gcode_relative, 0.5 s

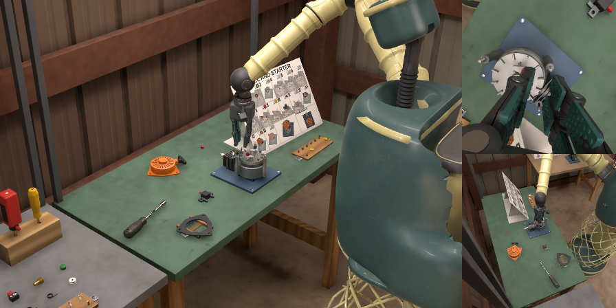R 689 -156 165, 0 0 -100, 93 36 0, 22. Base. Camera -509 1472 1279, 53 -69 -50, -79 -61 0

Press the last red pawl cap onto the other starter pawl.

G91 G1 X86.8 Y-28.8 Z-4.4 A-0.3 B-0.4 C-40.0 S22.3
